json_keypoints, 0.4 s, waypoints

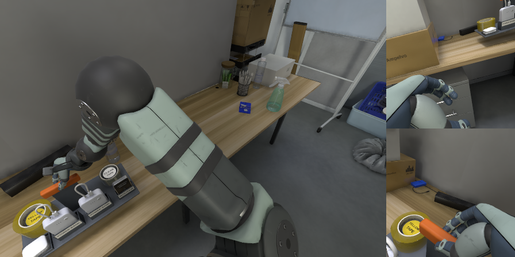R 596 -100 976, 8 53 -84, 99 -15 0, 11, tips 13 26 104, 17 51 105, 1 49 105, -10 48 102. L 268 401 837, 0 -57 -82, -100 2 -1, 35, tips 13 -16 104, 20 -63 105, 5 -63 105, -8 -34 55. Base. Head -57 40. Camera 102 -68 1444, 41 -64 -64, -84 -55 0
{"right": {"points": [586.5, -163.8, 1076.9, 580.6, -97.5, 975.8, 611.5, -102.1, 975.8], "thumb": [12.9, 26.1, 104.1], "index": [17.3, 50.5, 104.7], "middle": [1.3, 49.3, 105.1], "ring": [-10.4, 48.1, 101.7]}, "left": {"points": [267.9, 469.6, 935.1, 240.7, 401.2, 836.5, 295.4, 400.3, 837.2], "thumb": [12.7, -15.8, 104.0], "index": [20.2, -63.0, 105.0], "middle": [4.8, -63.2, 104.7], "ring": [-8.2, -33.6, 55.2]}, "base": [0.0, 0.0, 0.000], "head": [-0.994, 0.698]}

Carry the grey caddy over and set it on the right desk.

{"right": {"points": [585.9, -164.8, 1080.9, 585.3, -99.1, 980.0, 605.0, -102.1, 980.0], "thumb": [20.7, 71.2, 71.0], "index": [16.5, 23.3, 88.8], "middle": [4.3, 33.3, 96.2], "ring": [-9.3, 40.6, 98.9]}, "left": {"points": [267.3, 469.5, 935.4, 240.3, 401.0, 836.8, 294.8, 400.2, 837.5], "thumb": [12.8, -15.9, 104.1], "index": [20.1, -63.5, 105.0], "middle": [4.7, -63.7, 104.9], "ring": [-8.2, -33.5, 54.7]}, "base": [-57.4, -89.0, 0.001]}
